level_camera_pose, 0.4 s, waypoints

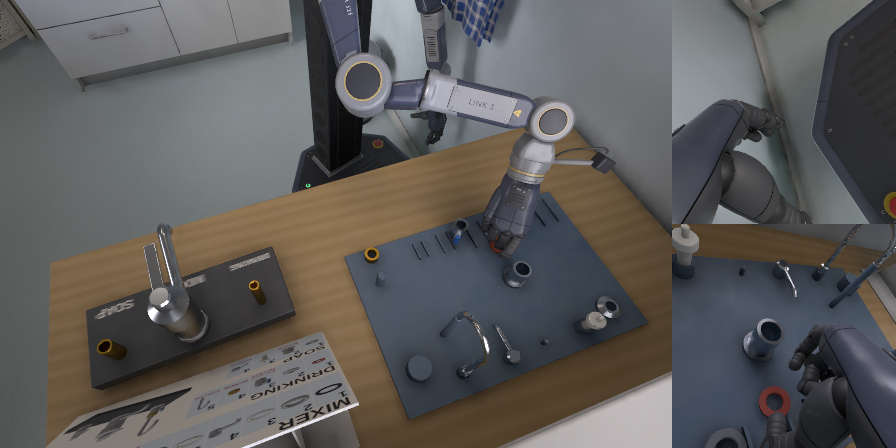R 329 661 347, 13 99 -2, -44 4 -90, 29, tips 16 17 107, 16 77 107, 6 44 75, -10 40 66, -21 39 59. L 315 1070 1033, -29 87 39, -52 -49 70, 96, tips 15 12 123, 21 -106 124, 4 -106 125, -13 -107 122, -28 -104 102. Base. Camera 1505, 0 86 50, 100 0 0
R582665337513599498456504410029t500500500i500500500m500500500r500500500l500500500 L579768508471587539448451570096t500500500i500500500m500500500r500500500l500500500 B500500500

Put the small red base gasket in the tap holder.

R580674338510599498457503410028r500500499l499500500 L578767508471587539448451570096
